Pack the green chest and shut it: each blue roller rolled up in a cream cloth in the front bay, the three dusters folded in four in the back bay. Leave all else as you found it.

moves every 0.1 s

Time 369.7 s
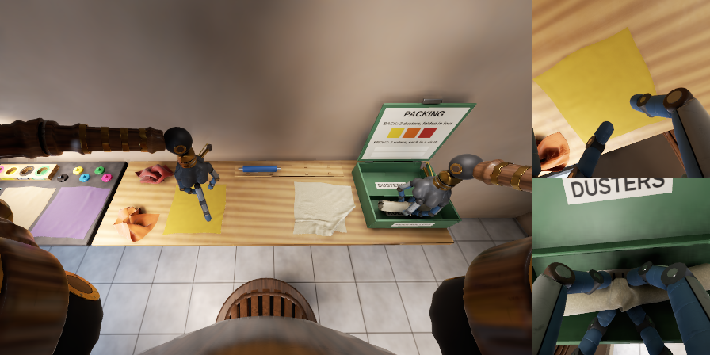C557 R654697344495600500563504423040t500468677i530494677m495528676r468508677e670561263 L435680357500600500594500533040t500530679i646500657m500471679r354500657e352566311 E500556

R498497498
hold
hold
hold
R499499500502499499500
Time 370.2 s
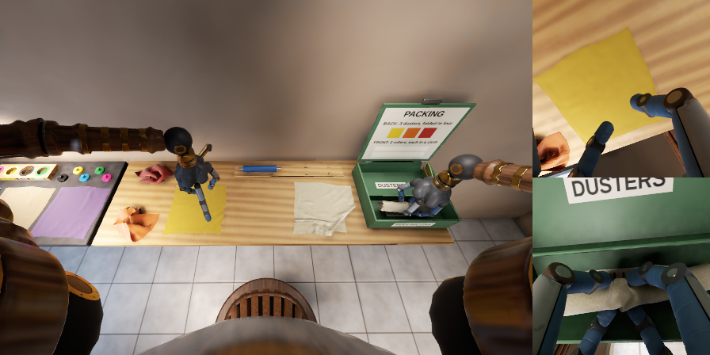C557 R654697344495600500563504423040t500468677i530494677m495528676r468508677e671561263 L435680357500600500594500533040t500530679i646500657m500471679r354500657e352566311 E500556

R499501501505498498500
R500502502506498498500
R499503502506499498500
R499504502506499498500
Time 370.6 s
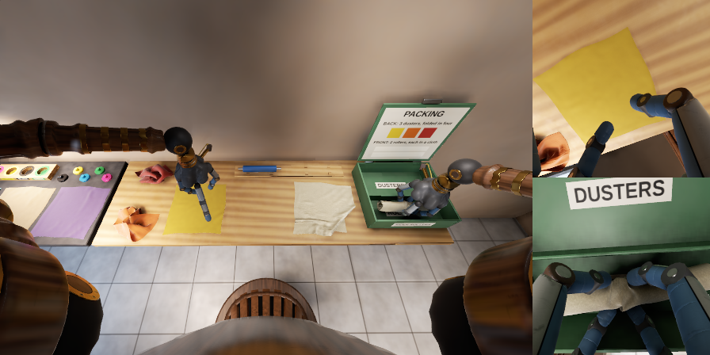C557 R654699346497600508566508425040t500468677i530494677m495528676r468508677e671562261 L435680357500600500594500533040t500530679i646500657m500471679r354500657e352566311 E500556

R500504502506498498500
R500503501506498498500
R499503501506499498500
R499503500
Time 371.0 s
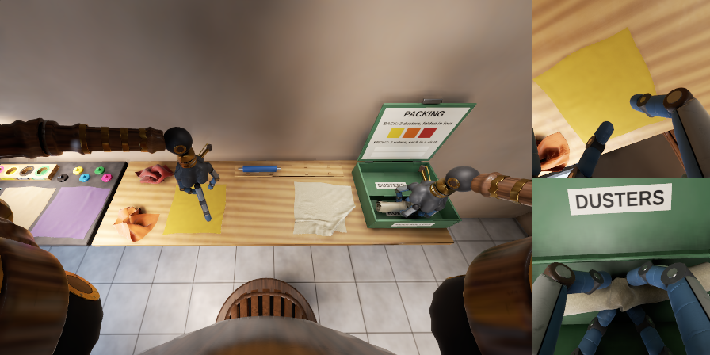C557 R654701347500599517567513427040t500468677i530494677m495528676r468508677e671564257 L435680357500600500594500533040t500530679i646500657m500471679r354500657e352566311 E500556

R499503499
R499504500
R500504500
R500504499m505481491
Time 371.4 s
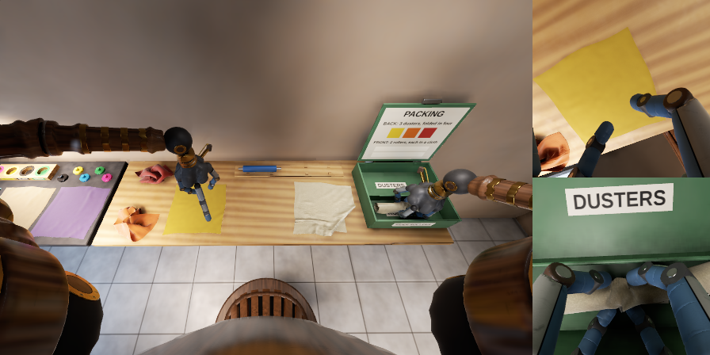C557 R655704347500598517567513427040t500468677i530493677m495527675r468508678e671566258 L435680357500600500594500533040t500530679i646500657m500471679r354500657e352566311 E500556

R499503499r525492488
R499503499
R499502499
Rt500515494
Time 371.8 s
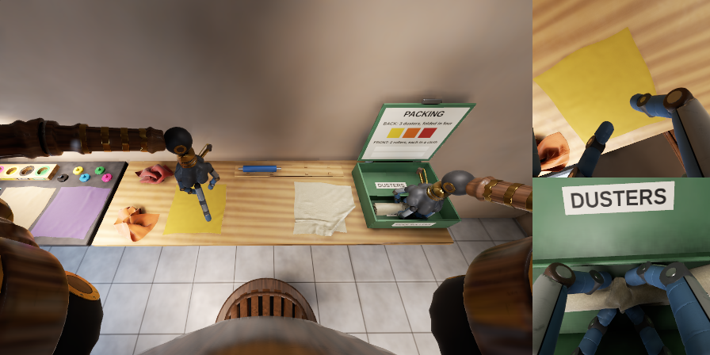C557 R655705347501598518567513427038t500468677i529492676m495526675r469508678e671567258 L435680357500600500594500533040t500530679i646500657m500471679r354500657e352566311 E500556

hold
Rt500515493
Ri478508489m505482491r525492488
Ri479508490r524492488
Rt500514493m505483492
R499502499t500514494i480507491m504484493r523493489
Rt500510496i486507494m504489496r517493492
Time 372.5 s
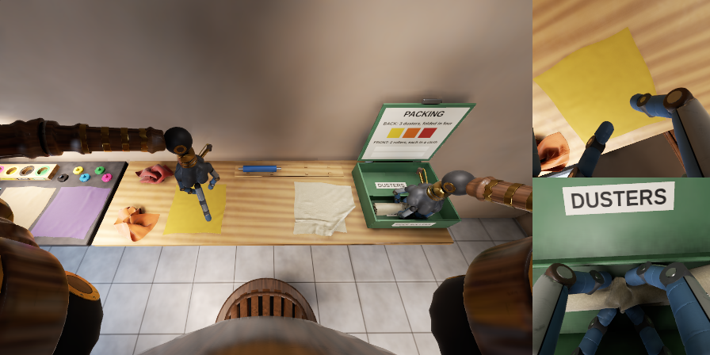C557 R655705348500598518567513427038t500469677i529492676m495526675r469508678e672567258 L435680357500600500594500533040t500530679i646500657m500471679r354500657e352566311 E500556

Rt500501499i498507499m504501501r504493498
Rt500495501i507507502m504510503r495493501
Rt500494501i509508502m504512503r494492501
Rt500494502i510509503m506512504r493491502
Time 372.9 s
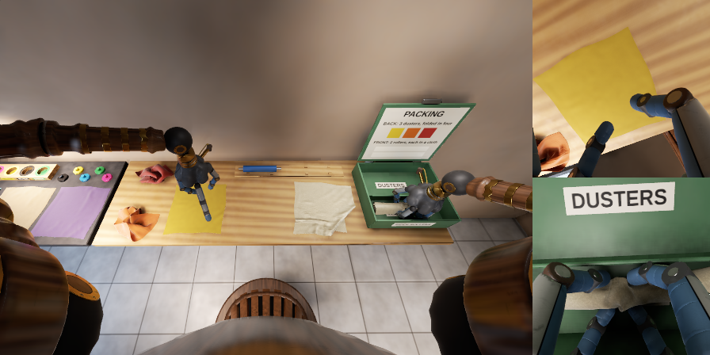C557 R655705348500598518568513427049t500465678i532495677m497533677r466505678e672567258 L435680358500600500594500533040t500530679i646500657m500471679r354500657e352566312 E500556

R500502499t500495501i510507502m504510502r492493501
Rt500495501i510506502m504508502r493494501
Ri510505502m503506500r494496500
Rt500498500i510503502m500503500r494498500
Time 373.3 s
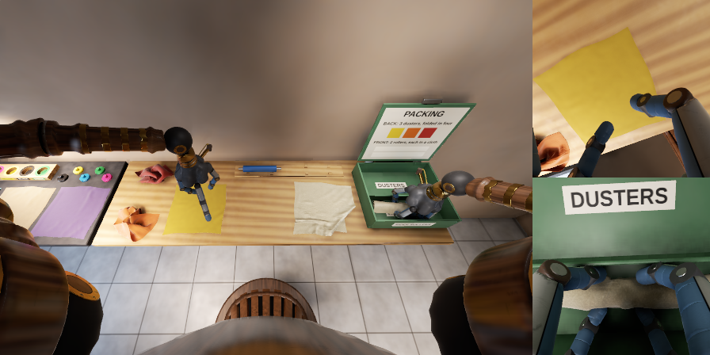C557 R655706347500598518568513427065t500459679i540503679m502544680r458497679e671567258 L435680357500600500594500533040t500530679i646500657m500471679r354500657e352566311 E500556

Rt500498499i510501501m498500499r495500499
Rt500498500i510499501m498500500r498502500
Rt500498500r501503500 L499500499
Ri508497501
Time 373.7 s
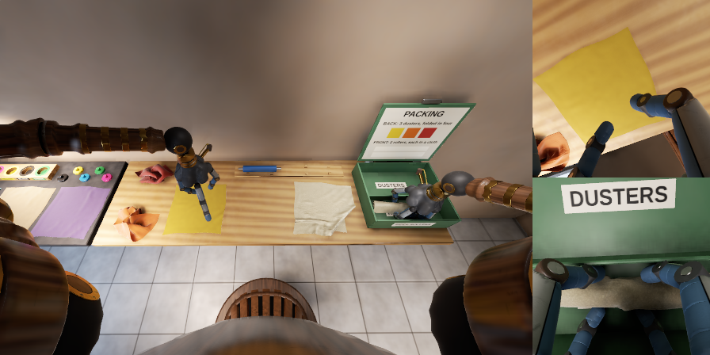C557 R655706347500598517567513427068t500456679i545505679m500544679r454499679e671568258 L435680357500600500594500533040t500530679i646500657m500471679r354500657e352566311 E500556

Ri507496501
hold
Ri506495500m500500499
Ri506494500
Ri505493501
Ri506492501m499501500
Ri506492501
Ri506491501m499502500
hold
Ri505490502m499503501
hold
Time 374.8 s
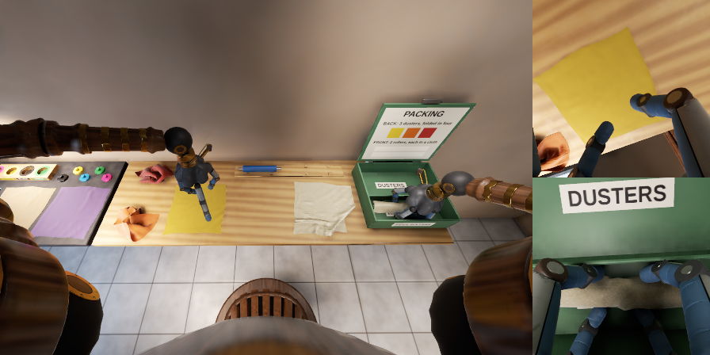C557 R655706347500599517567513426067t500456679i545503678m501542678r456500679e671568258 L435680357500600500594500533040t500530679i646500657m500471679r354500657e352566311 E500556

Ri505489502m498504501
R498497501i505489501
R498496501m498504500
R498493500i505488500
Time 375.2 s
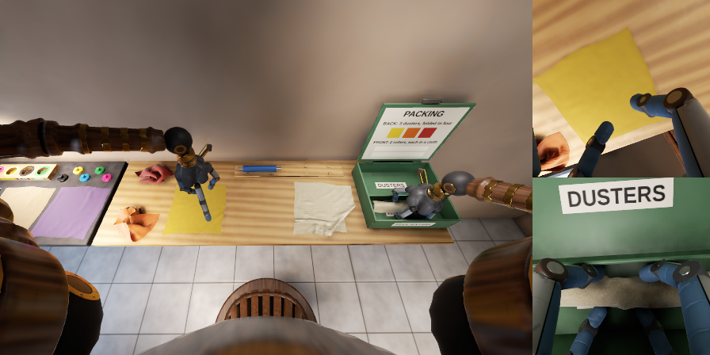C557 R655706347500599517566513426067t500456679i544502679m501543679r456500679e671567258 L435680357500600500594500533040t500530679i646500657m500471679r354500657e352566311 E500556

R498490500
R498488499i506488500m498505500
R498488499
R499489498
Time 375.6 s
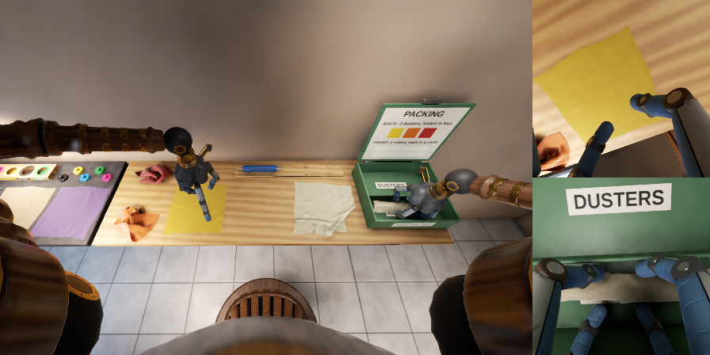C557 R655702347500598517567513427071t500456679i546493679m499546679r456500679e672564257 L435680357500600500594500533040t500530679i646500657m500471679r354500657e352566311 E500556

R499488498500499500500i503495501m499500501
R499487498499499500500i502501501m501498500
R499485498498500500500i498507500m501497500
R498482497497500500500i496510499
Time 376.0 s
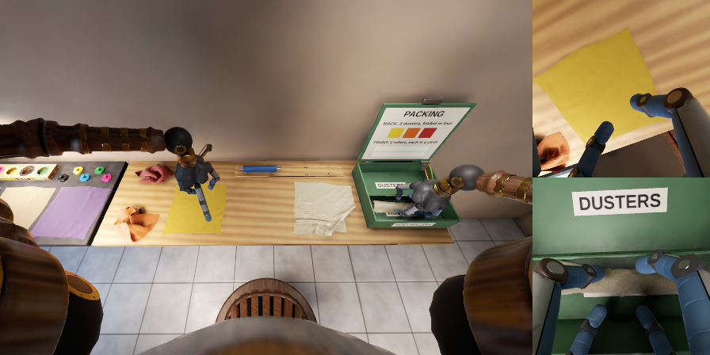C557 R654698346500599517568512428071t500456679i549490680m499546679r456500679e672560256 L435680357500600500594500533040t500530679i646500657m500471679r354500657e352566311 E500556

R497481496496500500500i496507499
R496480496497500500500i497504500
R494481497497500500500i498502500
R491482497497500500500i499501500
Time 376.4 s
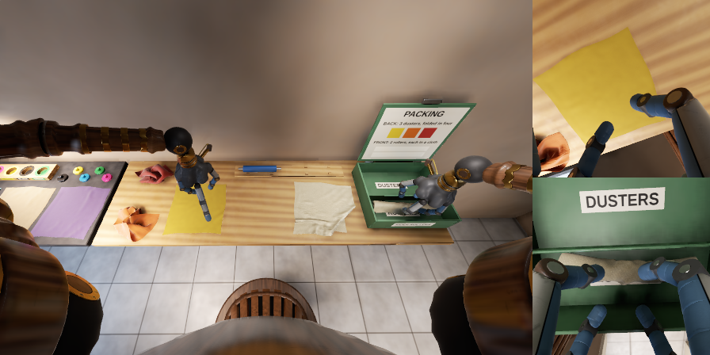C557 R653689345500599511568508427069t500456679i545500679m500545679r456500679e671553257 L435680357500600500594500533040t500530679i646500657m500471679r354500657e352566311 E500556

R485483496497499500500
R477482496497499500500
R471482495497499500500
R466483495497499500500
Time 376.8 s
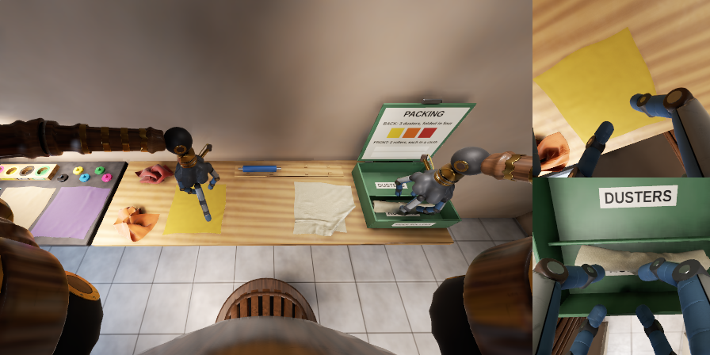C557 R644681343500600507569505427069t500456679i544500679m500545679r456500679e670546260 L435680357500600500594500533040t500530679i646500657m500471679r354500657e352566311 E500556

R463484495497499500500
R463485495497499500500
R466486495497499500500
R471489496497499501500
